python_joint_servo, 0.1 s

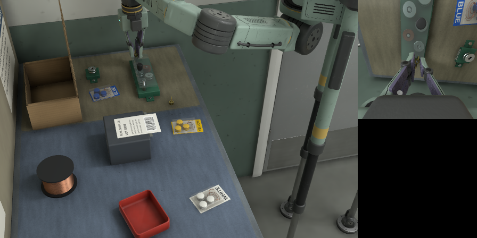R joints -60 110 87 99 -110 -90 -165, 727 76 64, 0 0 -100, 81 58 0, 11. Torso joints 578. Base. Camera 213 1277 895, 22 -72 -66, -96 -29 0
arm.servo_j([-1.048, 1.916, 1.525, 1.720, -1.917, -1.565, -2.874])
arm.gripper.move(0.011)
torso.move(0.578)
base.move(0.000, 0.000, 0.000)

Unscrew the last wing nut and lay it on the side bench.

arm.servo_j([-1.049, 1.903, 1.512, 1.720, -1.906, -1.579, -2.765])
arm.gripper.move(0.008)
